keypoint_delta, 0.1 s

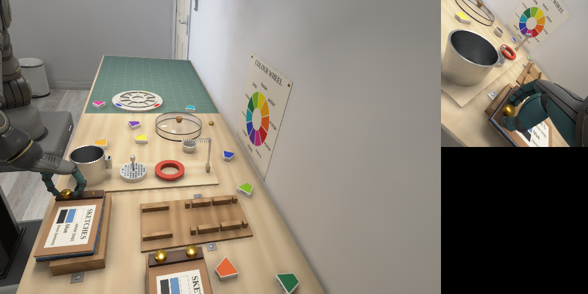R -314 474 466, -1 100 -1, 96 1 26, 31, tips 12 17 104, 20 61 105, 5 61 105. Base. Camera 1350, 7 54 84, 99 -13 0

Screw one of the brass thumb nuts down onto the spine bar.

R497500500522502469485500534t500500500i500500500m500500500 B500500500
